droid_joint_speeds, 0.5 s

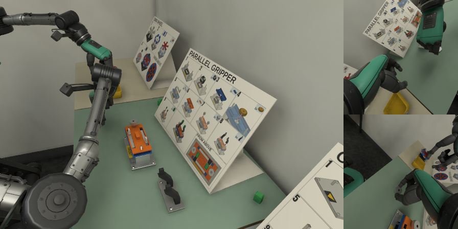R joints 63 17 -60 102 78 -80 -30, 386 100 904, 0 0 -100, -21 98 0, 9, tips 15 30 124, 16 64 125, 6 44 67, -10 40 59, -21 40 54. L joints 88 94 -73 134 87 -57 12, 416 263 982, 1 0 -100, -87 49 -1, 20, tips 15 -22 124, 15 -71 125, 6 -43 74, -9 -40 66, -21 -39 59. Torso joints 227. Base. Camera 406 -577 1342, 27 79 -55, 95 -31 2

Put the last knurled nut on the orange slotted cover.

[0.22, 0.12, 0.21, -0.55, 0.57, -0.60, -1.15, 1.00, 0.000, 0.000, 0.000, 0.000, 0.000, 0.000, 0.000, 0.001, -0.004, 0.000, 0.002, -0.002, -0.001, 0.001, -0.004, 0.00, 0.00, 0.00, 0.00, 0.00, 0.00, 0.00, 0.80, 0.000, 0.000, 0.000, 0.000, 0.000, 0.000, 0.000, 0.000, 0.000, 0.000, 0.000, 0.000, 0.000, 0.000, 0.000, 0.000, 0.000, 0.000, 0.000]
